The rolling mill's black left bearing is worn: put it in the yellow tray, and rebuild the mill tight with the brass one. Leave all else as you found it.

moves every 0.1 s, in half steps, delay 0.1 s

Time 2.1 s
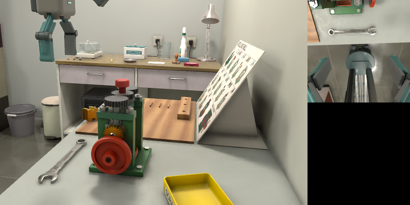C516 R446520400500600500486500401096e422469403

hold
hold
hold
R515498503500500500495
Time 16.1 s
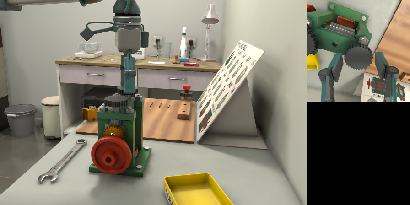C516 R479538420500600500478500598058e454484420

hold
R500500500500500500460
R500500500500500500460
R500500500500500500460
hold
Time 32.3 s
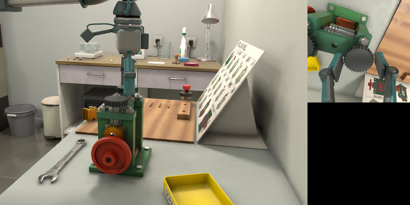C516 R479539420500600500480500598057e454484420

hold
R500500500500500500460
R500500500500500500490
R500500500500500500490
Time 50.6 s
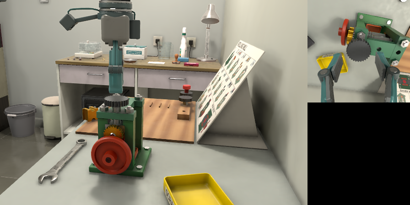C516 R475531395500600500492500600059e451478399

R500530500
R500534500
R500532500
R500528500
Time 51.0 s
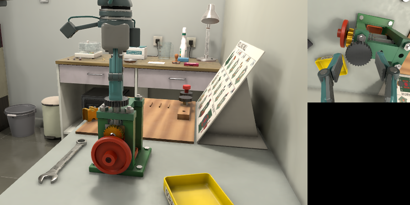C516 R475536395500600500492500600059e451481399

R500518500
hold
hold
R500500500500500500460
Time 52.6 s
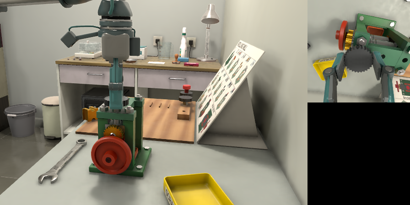C516 R475540395500600500492500600048e451485399

R500500500500418500500
R500500500500384500500
R500500500500370500500
R500500500500366500500
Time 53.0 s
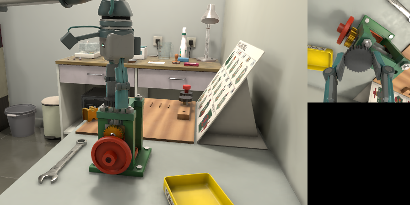C516 R475540395500600500448500585048e451485399

R500500500500366500500
R500500500500366500500
R500500500500366500500
R500500500500366500500
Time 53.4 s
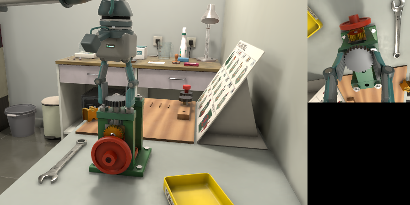C516 R475540395500600500402500522048e451485399

R500500500500366500500
R500500500500366500500
R502500500500366500500
R502500500500364500500
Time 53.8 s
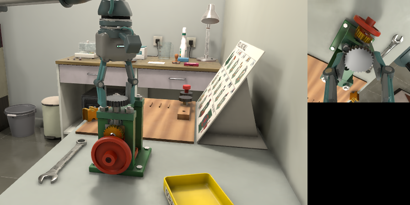C516 R475539395500600500416500445048e451485399

R502500500500364500500
R502500500500366500500
R502500500500366500500
R502500500500366500500
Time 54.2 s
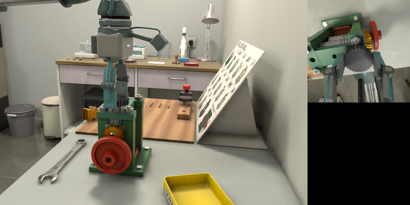C516 R475539395500600500482500402048e451485399

R502500500500366500500
R502500500500366500500
R502500500500366500500
R502500500500366500500
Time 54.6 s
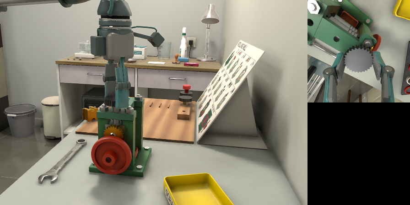C516 R475539395500600500558500418048e450485399

R502500502500366500500
R502500502500364500500
R502500502500364500500
R500500502500366500500
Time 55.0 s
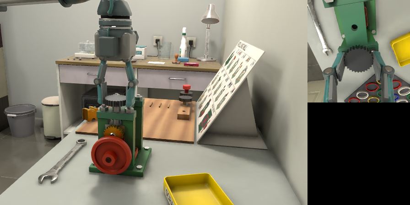C516 R475539395500600500599500485048e450484399

R500500502500366500500
R500500502500366500500
R500500500500368500500
R500500500500380500500
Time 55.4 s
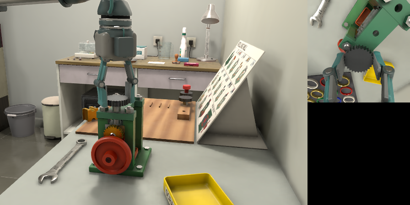C516 R475539395500600500579500561048e450484399

R500500500500400500510
R500500500500436500509
hold
hold
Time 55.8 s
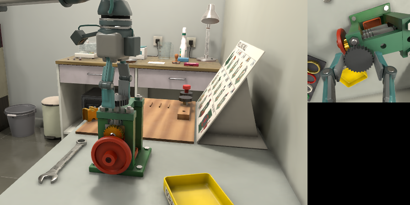C516 R475539395500600500537500593057e451484399

R500500500500504500500
R500500500500540500500
R500500500500580500500
R500500500500612500500
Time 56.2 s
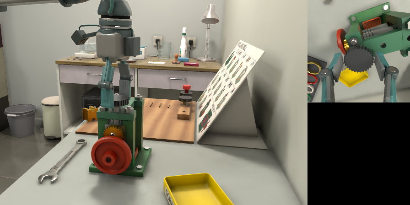C516 R475539395500600500546500589057e451484399

R500500500500626500500
R500500500500632500500
R500500500500634500500
R500500500500634500500
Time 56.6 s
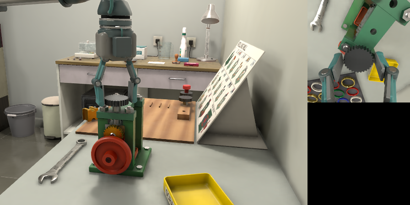C516 R475539395500600500594500534057e450484399

R500500500500634500500
R500500500500634500500
R500500500500636500500
R500500500500636500500
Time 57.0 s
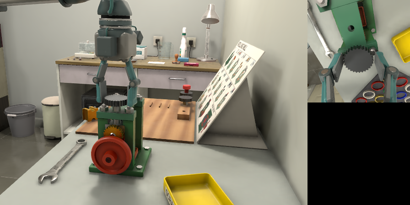C516 R475539395500600500590500456057e450484399

R500500500500636500500
R500500500500634500500
R500500500500634500500
R500500500500634500500
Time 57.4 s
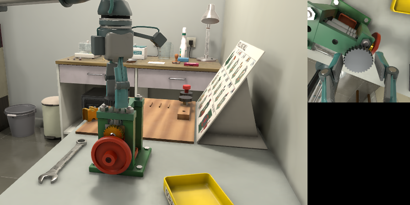C516 R475539395500600499530499405057e451484399

R500500500502634500500
R500500500502634500500
R500500500500634500500
R500500500500636500500
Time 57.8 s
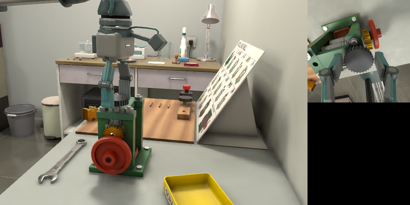C516 R475539395500600500452500412057e451484399

R500500502500636500500
R500500500500634500500
R500500500500634500500
R500500500500634500500
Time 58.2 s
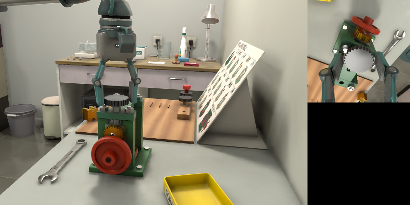C516 R475539395500600500403500474057e451484399

R500500500500634500500
R500500500500634500500
R500500500500634500500
R500500500500636500500
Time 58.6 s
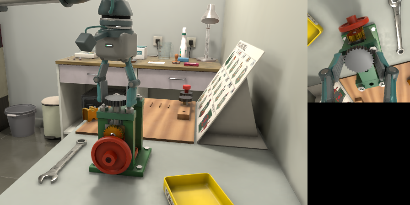C516 R475539395500600500414500551057e451484399

R500500500500632500500
R500500500500620500500
R500500500500600500500
R500500500500564500500
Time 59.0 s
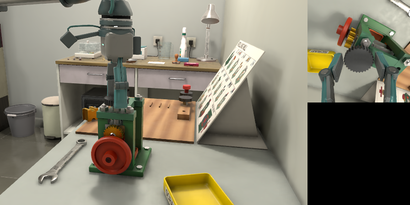C516 R475539395500600500473500596057e451484399

hold
hold
R500500500500502500460
R500500500500500500460
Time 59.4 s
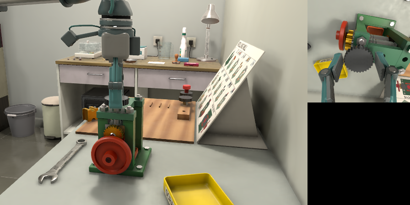C516 R475539395500600500493500600057e451484399

R500500500500500500460
R500500500500500500460
R500500500500500500460
R500500500500500500490
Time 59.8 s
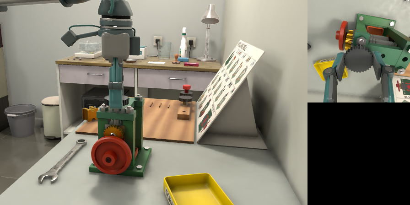C516 R475539395500600500494500600048e451484399

R500500500500500500490
R500500500500500500490
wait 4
R500500500500460500500
R500500500500418500500
R500500500500384500500
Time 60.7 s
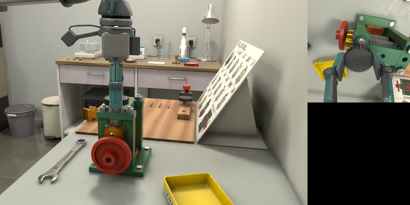C516 R475539395500600500489500599048e451484399

R500500500500372500500
R500500500500368500500
R500500500500366500500
R500500500500366500500
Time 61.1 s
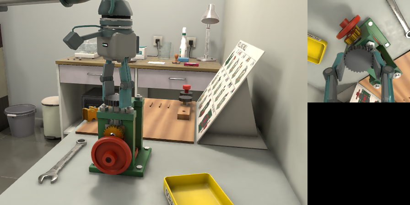C516 R475539395500600500426500567048e451484399

R500500500500366500500
R500500500500366500500
R500500500500364500500
R500500500500364500500
